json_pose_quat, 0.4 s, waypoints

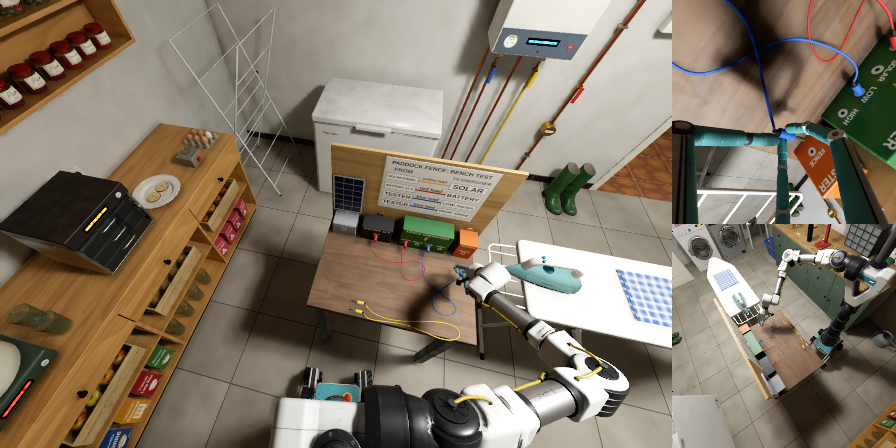R 577 -529 870, 44 -3 -90, 89 -7 44, 11, tips 0 -13 167, 11 2 200, -10 3 199. Base. Camera 46 -8 2000, 56 4 -83, 6 -100 -1
{"arm": {"position": [0.577, -0.529, 0.870], "rotation": [0.167, 0.717, 0.659, 0.155], "gripper": 0.011, "thumb": [0.000, -0.013, 0.167], "index": [0.011, 0.002, 0.200], "middle": [-0.010, 0.003, 0.199]}, "base": [0.000, 0.000, 0.000]}

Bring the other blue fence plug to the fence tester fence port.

{"arm": {"position": [0.616, -0.556, 0.849], "rotation": [0.176, 0.747, 0.624, 0.146], "gripper": 0.013, "index": [-0.013, -0.003, 0.192], "middle": [0.013, -0.001, 0.190]}}
